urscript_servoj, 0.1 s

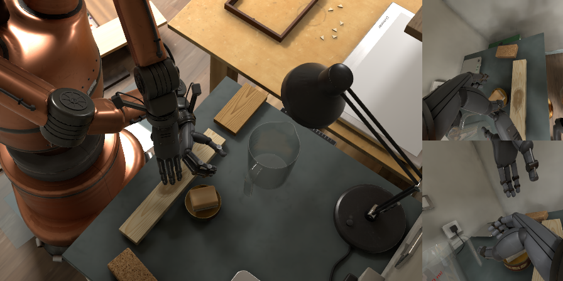R joints -1 98 38 80 12 -109 22, 602 49 1020, 98 14 -15, 17 -97 18, 35, tips 13 15 105, 18 63 105, 4 63 105, -10 64 102. L joints -30 47 -13 91 -4 28 -18, 519 -35 1091, -18 17 -97, -74 62 25, 64, tips 13 -27 105, 19 -103 98, 4 -106 102, -12 -101 98. Torso joints 252. Camera 947 -447 2282, -27 37 -89, 79 61 1
servoj([-0.0143, 1.7125, 0.6579, 1.3877, 0.2124, -1.9059, 0.3821]) # right
rq_move(143) # right
set_thumb([0.013, 0.015, 0.105]) # right
set_index([0.018, 0.063, 0.105]) # right
set_middle([0.004, 0.063, 0.105]) # right
set_ring([-0.010, 0.064, 0.102]) # right
servoj([-0.5293, 0.8261, -0.2319, 1.5933, -0.0678, 0.4868, -0.3101]) # left
rq_move(52) # left
set_thumb([0.013, -0.027, 0.105]) # left
set_index([0.019, -0.103, 0.098]) # left
set_middle([0.004, -0.106, 0.102]) # left
set_ring([-0.012, -0.101, 0.098]) # left
set_torso([0.252])

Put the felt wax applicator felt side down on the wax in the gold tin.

servoj([-0.0310, 1.6724, 0.6868, 1.4708, 0.2394, -1.9752, 0.3629]) # right
rq_move(142) # right
set_thumb([0.013, 0.015, 0.104]) # right
servoj([-0.5290, 0.8267, -0.2316, 1.5925, -0.0678, 0.4869, -0.3103]) # left
rq_move(53) # left
set_thumb([0.013, -0.027, 0.104]) # left
